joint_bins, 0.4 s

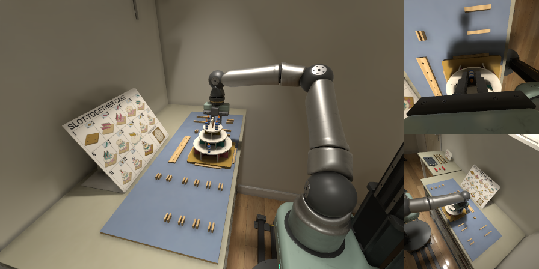R joints 95 53 84 95 -47 83 -95, 405 -348 97, 0 11 -99, -100 3 0, 19. Torso joints 421. Base. Camera 275 419 518, 22 -84 -50, -97 -23 -3

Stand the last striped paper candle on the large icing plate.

124 116 140 92 141 162 114 43 128 128 128 128
